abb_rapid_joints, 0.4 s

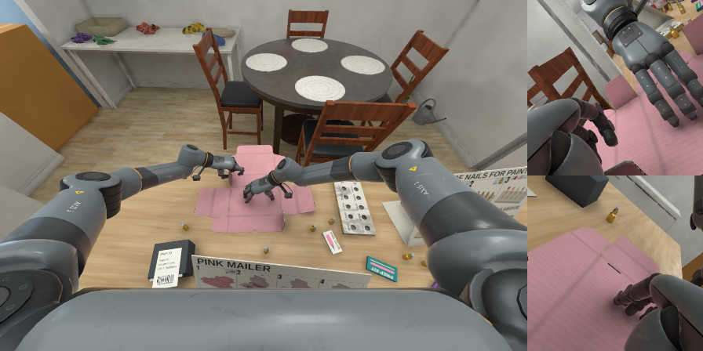R joints 68 31 -116 68 -16 24 78, 495 17 17, 0 3 -100, -3 100 3, 96, tips 17 -9 122, 29 106 123, 6 107 125, -18 107 121. L joints 52 42 -92 49 -11 46 64, 601 137 49, 6 -26 -96, -20 94 -27, 24, tips 17 -18 107, 26 -74 109, 6 -44 75, -13 -40 67. Torso joints 794. Base. Head 0 54. Camera 119 -1 719, 58 0 -81, 0 -100 0
T_ROB_R: MoveAbsJ [68.4,31.4,-115.5,68.0,-16.4,24.0,78.0], vmax, fine, tool0;
T_ROB_R: g_MoveTo 96.0;
T_ROB_R: Set_thumb [17.5,-9.5,122.3];
T_ROB_R: Set_index [29.1,106.4,123.3];
T_ROB_R: Set_middle [5.6,106.6,124.6];
T_ROB_R: Set_ring [-18.0,106.8,120.9];
T_ROB_L: MoveAbsJ [52.2,42.1,-92.1,48.6,-11.2,46.2,63.6], vmax, fine, tool0;
T_ROB_L: g_MoveTo 24.2;
T_ROB_L: Set_thumb [17.0,-18.1,107.4];
T_ROB_L: Set_index [26.4,-73.7,108.8];
T_ROB_L: Set_middle [5.6,-43.9,74.8];
T_ROB_L: Set_ring [-13.1,-40.3,66.8];
Set_torso [794.1];
Set_base [0.0,0.0,0.0];
Set_head [0.0,54.5];

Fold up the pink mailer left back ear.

T_ROB_R: MoveAbsJ [68.6,29.8,-116.9,66.1,-16.2,24.1,79.1], vmax, fine, tool0;
T_ROB_R: Set_thumb [18.1,-7.5,122.3];
T_ROB_R: Set_index [29.1,105.5,123.5];
T_ROB_R: Set_middle [5.6,109.9,125.3];
T_ROB_R: Set_ring [-18.2,107.0,120.9];
T_ROB_L: MoveAbsJ [52.7,36.1,-92.6,45.8,-11.3,43.3,64.9], vmax, fine, tool0;
T_ROB_L: g_MoveTo 23.5;
T_ROB_L: Set_thumb [17.1,-18.3,107.1];
T_ROB_L: Set_index [26.3,-73.8,109.2];
T_ROB_L: Set_middle [5.6,-43.9,74.9];
T_ROB_L: Set_ring [-13.1,-39.9,67.1];
Set_head [0.0,54.4];
